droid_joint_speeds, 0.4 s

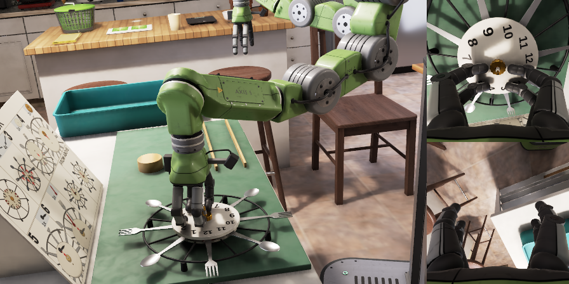R joints 32 18 69 31 107 162 -14, 516 -465 985, 0 0 -100, 0 100 0, 126, tips 18 -74 147, 18 74 147, -18 74 147, -18 -74 147. L joints 46 15 51 42 51 -137 -83, 437 568 864, 0 0 -100, -3 100 0, 29, tips 18 22 130, 18 -23 130, -18 -21 130, -18 21 131. Torso joints 674. Base. Camera 171 1389 1362, 24 -90 -37, -97 -23 -8

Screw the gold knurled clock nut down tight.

[0.00, 0.00, -0.01, 0.01, 0.00, -0.01, 0.00, 0.00, 0.000, 0.000, 0.000, 0.000, 0.000, 0.000, 0.000, 0.000, 0.000, 0.000, 0.000, 0.000, 0.07, 0.00, 0.16, -0.24, -0.11, 0.16, 1.85, 0.78, 0.000, 0.000, 0.000, 0.000, 0.000, 0.000, 0.000, 0.000, 0.000, 0.000, 0.000, 0.000, 0.003, 0.000, 0.000, 0.000]
